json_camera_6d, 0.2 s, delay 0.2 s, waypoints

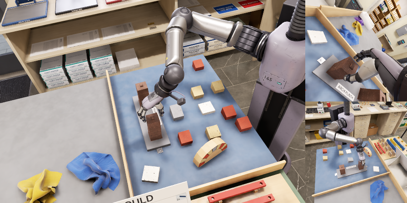R 0 58 944, 10 68 73, -96 25 -10, 56, tips 13 5 105, 20 73 106, 5 73 105, -9 35 48. Base. Camera 868, -10 -68 -73
{"arm": {"position": [0.000, 0.058, 0.944], "rotation": [0.252, 0.694, -0.674, -0.963, 0.249, -0.103], "gripper": 0.056, "thumb": [0.013, 0.005, 0.105], "index": [0.020, 0.073, 0.106], "middle": [0.005, 0.073, 0.105], "ring": [-0.009, 0.035, 0.048]}, "base": [0.000, 0.000, 0.000]}

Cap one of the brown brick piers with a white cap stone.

{"arm": {"position": [0.050, 0.017, 0.944], "rotation": [0.581, 0.557, -0.594, -0.808, 0.481, -0.339], "gripper": 0.060, "thumb": [0.013, 0.003, 0.105], "index": [0.019, 0.075, 0.106], "middle": [0.005, 0.075, 0.105], "ring": [-0.009, 0.034, 0.055]}, "base": [0.000, 0.000, 0.000]}
